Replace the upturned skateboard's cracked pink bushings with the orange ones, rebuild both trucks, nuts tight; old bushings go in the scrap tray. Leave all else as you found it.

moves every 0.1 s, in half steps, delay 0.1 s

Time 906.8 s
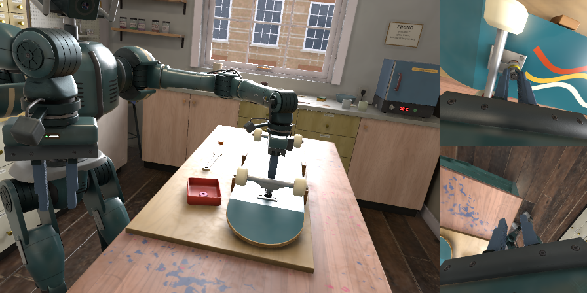C519 R444565358500600500407500463025e371508376 L544592469501600500522500598016e507539535

L500500502500612502500
L500500500500610502500
L500500500500610502500
L500500500500610502500
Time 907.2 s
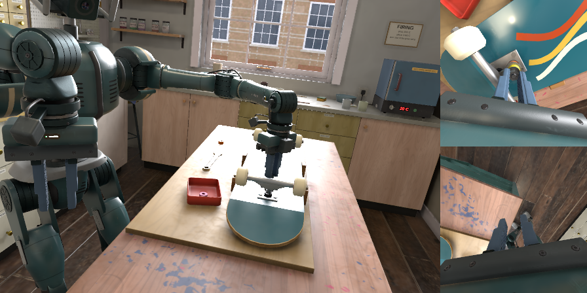C519 R444565358500600500407500463025e371508376 L544592469501600500586499551016e507539535

L500500502500610504500
L500500502500610504500
L500500502500610502500
L500500500500610502500
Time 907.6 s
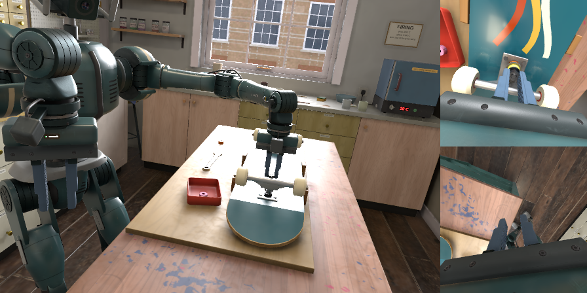C519 R444565358500600500407500463025e371508376 L544592469501600500596499474016e507540535

L500500500500610502500
L500500500500610502500
L500500502502610502500
L500500502502612502500
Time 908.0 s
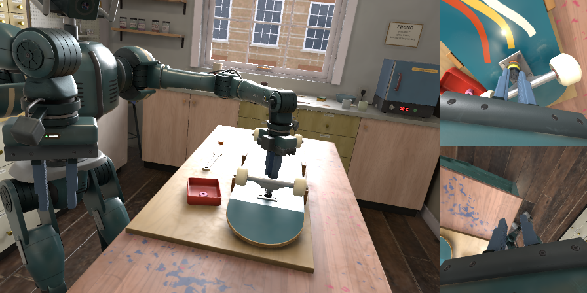C519 R444565358500600500407500463025e371508376 L544592469501600499548499412016e507540535

L500500502502612502500
L500500500502610502500
L500500500502610502500
L500500500502586502500
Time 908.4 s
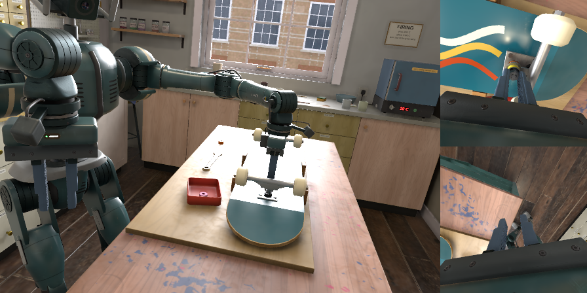C519 R444565358500600500407500463025e371508376 L544592469501600500470500405016e507540535

L500500502500544502500
hold
hold
hold
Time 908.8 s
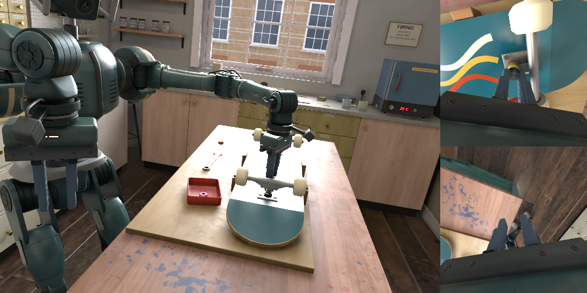C519 R444565358500600500407500463025e371508376 L544592469500600500443500418016e507540535

L500500500500500500510
L500500500500500500507
hold
hold
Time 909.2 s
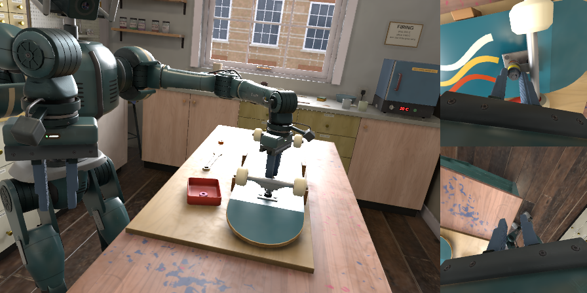C519 R444565358500600500407500463025e371508376 L544592469501600500443500418023e507540535

L500500500500474500500
L500500500500432500500
L500500500502402500500e500492498
L500500500502392500500
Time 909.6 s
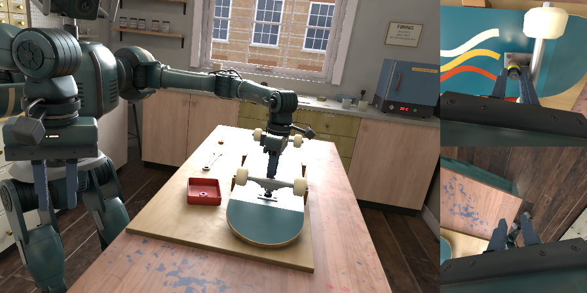C519 R444565358500600500407500463025e371508376 L544592469500600500463500407023e507540535

L500498500500390500500
L500500500500390498500
L500500500500390498500
L500500500500390498500
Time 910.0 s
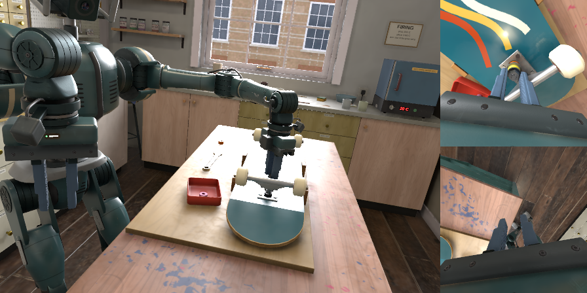C519 R444565358500600500407500463025e371508376 L544592469500600500549500413023e507539535

L500500500500390500500
L500500500500390500500
L500500500500390500500
L500500500500390498500
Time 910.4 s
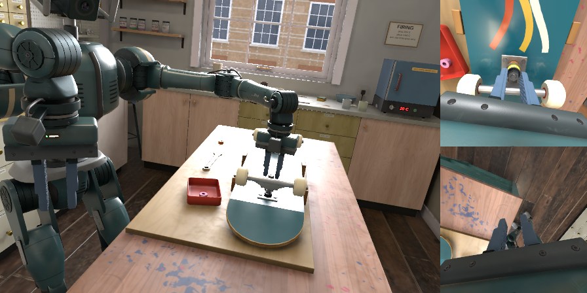C519 R444565358500600500407500463025e371508376 L544592469500600500597500475023e507539535

L500500500500388498500
L500500500500388500500
L500500500500390500500
L500500500502390500500
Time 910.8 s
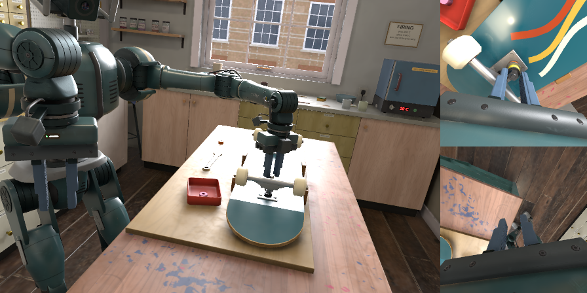C519 R444565358500600500407500463025e371508376 L544592469500600500590500544023e507540535

L500500500502390498500
L500500500500390498500
L500500500500390498500
L500500500500390500500
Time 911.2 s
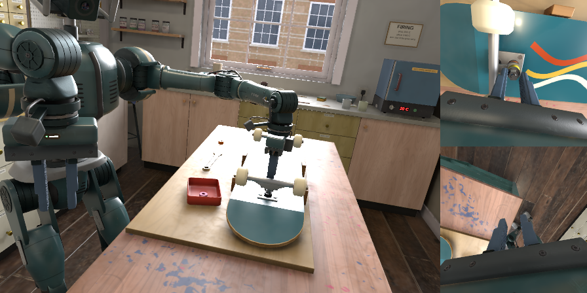C519 R444565358500600500407500463025e371508376 L544592469500600500530500595023e507540535

L500500500500390500500
L500500500500390500500
L500500500502390498500
L500500500502390498500e500494496
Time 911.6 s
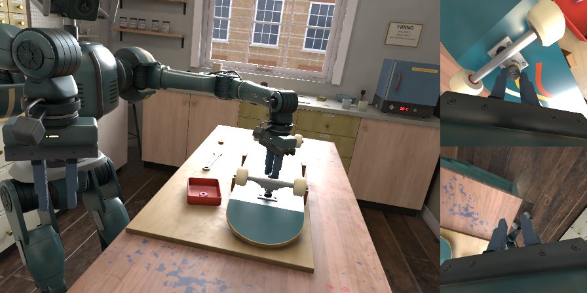C519 R444565358500600500407500463025e371508376 L544592470500600500444500583023e507541535

L500500500500390500500
L500500500500390500500
L500502500500414500500
L500500498500456500500
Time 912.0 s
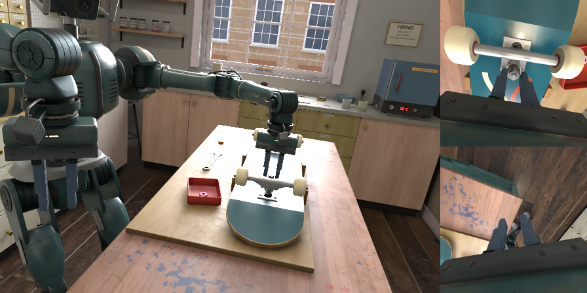C519 R444565358500600500407500463025e371507376 L544592470500600500402500519023e507540535

hold
hold
L500500500500500500477
hold
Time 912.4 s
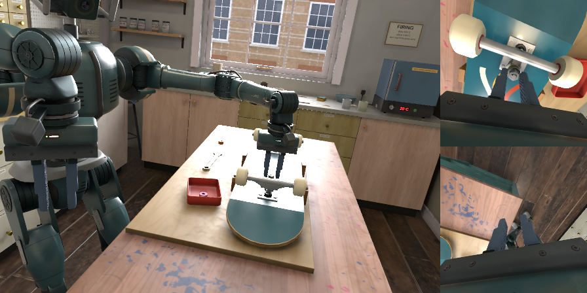C519 R444565358500600500407500463025e371507376 L544592469500600500400500508023e507540535

hold
hold
L500500500500508500500
L500500500500544500500
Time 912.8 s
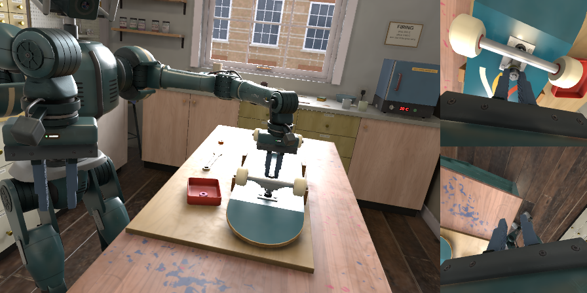C519 R444565358500600500407500463025e371507376 L544592469500600500400500508016e507540535

L500500500500582500500
L500500500500602500500
L500500500500606500500
L500500500498606502500
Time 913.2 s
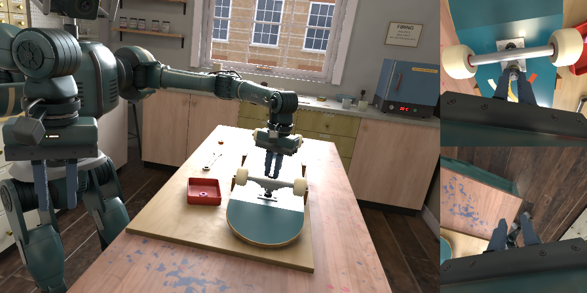C519 R444565358500600500407500463025e371507376 L544592469500600500422500562016e507540535

L500500500498606502500
L500500500500606502500
L500500500500606502500
L500500500500606502500
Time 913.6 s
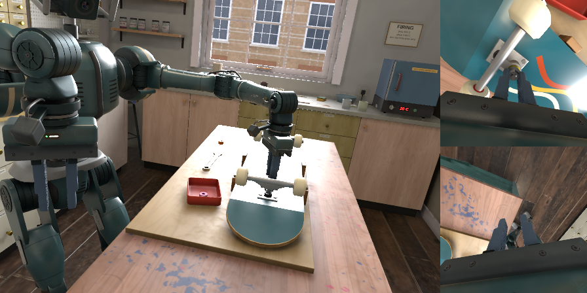C519 R444565358500600500407500463025e371507376 L544592469501600500487500599016e507540535

L500500502500606502500
L500500502500606502500
L500500502500606502500
L500500500500606502500
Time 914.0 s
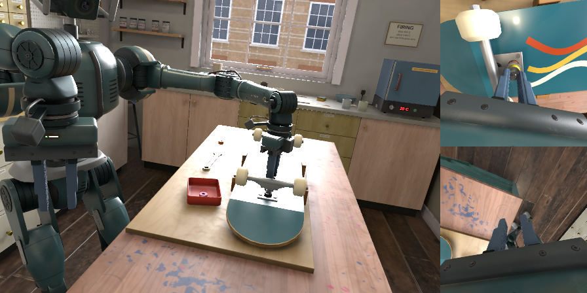C519 R444565358500600500407500463025e371507376 L544592469501600500552500585016e507540535

L500500500500606502500
L500500500500606502500
L500500502500606502500
L500500502500606502500
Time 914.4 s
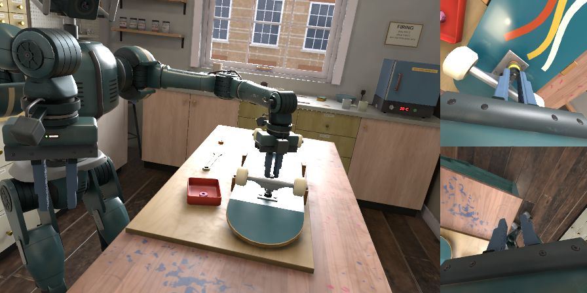C519 R444565358500600500407500463025e371507376 L544592469501600500597499524016e507540535

L500500502502606504500
L500500502502606504500
L500500502500606502500
L500500502500606502500
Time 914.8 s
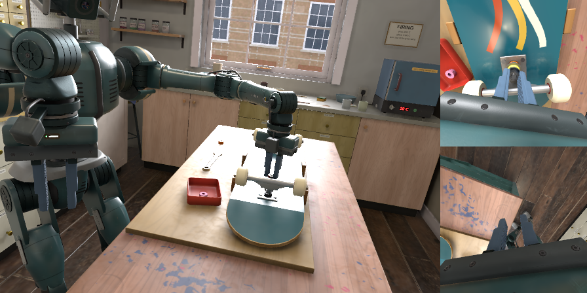C519 R444565358500600500407500463025e371507376 L544592469501600500581499441016e507540535

L500500502500606502500
L500500500500606502500
L500500500502606502500e500490496
L500500500502606502500
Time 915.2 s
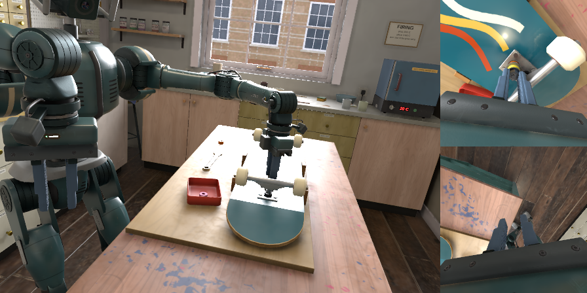C519 R444565358500600500407500463025e371507376 L544592469501600500526499404016e507540535

L500500502502606502500
L500500502500606502500
L500500502500600502500
L500500500502566502500
